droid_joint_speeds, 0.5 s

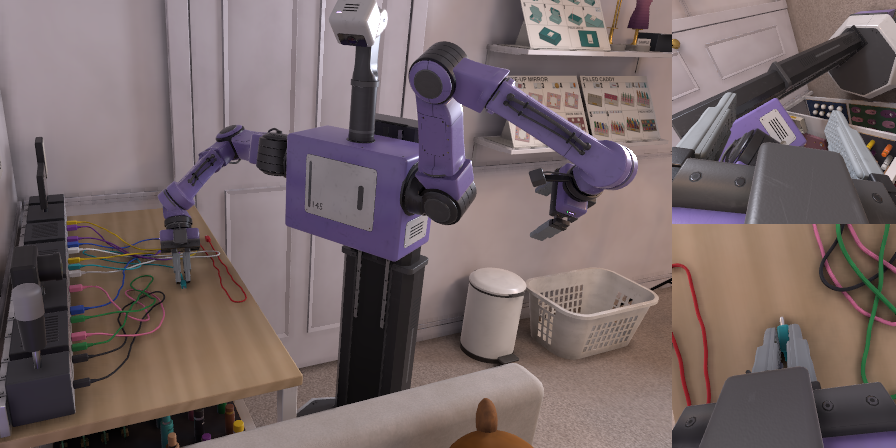R joints 99 118 58 138 -71 -54 -29, 344 -308 20, 36 50 -79, 81 -59 0, 12. L joints 157 -6 -90 124 30 -119 63, 34 438 304, -48 -57 -67, 69 24 -69, 94. Torso joints 686. Base. Camera 1177 722 675, -77 -53 -36, -59 81 5

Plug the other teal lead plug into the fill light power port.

[0.07, 0.23, 0.40, 0.07, 0.40, -0.46, 0.17, 1.00, 0.00, 0.00, 0.00, 0.00, 0.00, 0.00, 0.00, 0.00, 0.000, 0.000, 0.000, 0.000]
